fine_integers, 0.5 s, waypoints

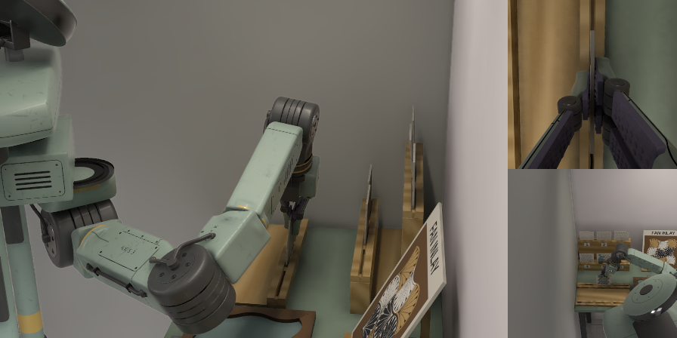R 603 41 90, 7 40 -91, 93 -35 -8, 2. Base. Camera 307 -1325 733, 15 92 -36, 98 -17 -3
60316,4077,8985,-23197,-15862,-4160,222,0,0,0

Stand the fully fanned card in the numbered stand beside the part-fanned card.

62359,1181,18288,-23208,-15922,-4259,1,-15,0,1
